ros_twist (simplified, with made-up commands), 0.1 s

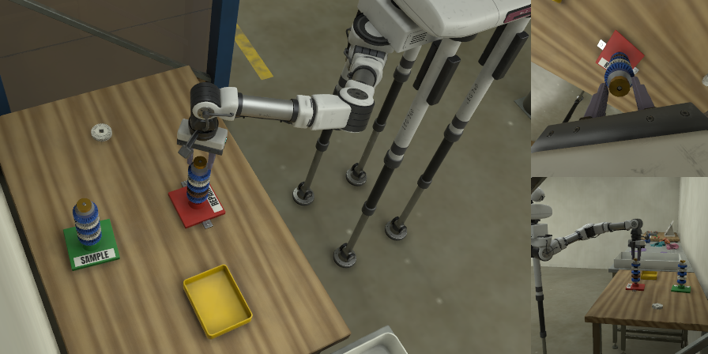R 826 118 201, 0 0 -100, 75 -66 0, 41. Camera 1291 928 1457, -38 -45 -81, -86 49 14

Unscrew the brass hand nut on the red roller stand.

twist: {linear: {x: 0.001, y: 0.008, z: -0.004}, angular: {x: -0.02, y: 0.00, z: -2.15}}
gripper: {position: 0.041}
